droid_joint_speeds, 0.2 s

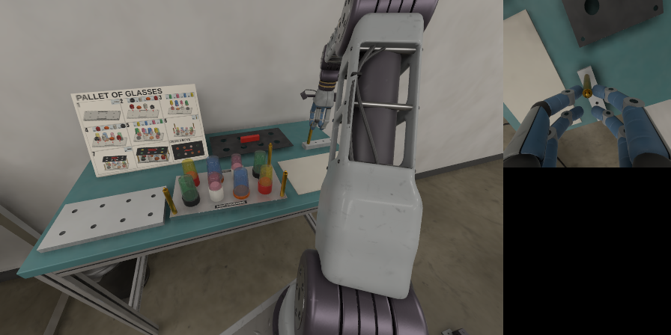R joints 44 40 73 0 68 -10, 777 -461 110, 0 0 -100, 83 -56 0, 12, tips 18 -13 147, 18 15 147, -18 14 147, -18 -14 147. Torso joints 369. Base. Camera 300 146 467, 66 -39 -64, -51 -86 0

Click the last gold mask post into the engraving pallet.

[0.00, 0.00, 0.00, 0.00, 0.00, 0.00, 0.96, 0.000, 0.003, -0.002, 0.000, -0.005, -0.001, 0.000, -0.015, 0.000, 0.000, 0.015, 0.000, 0.000, 0.000, 0.000, 0.00]
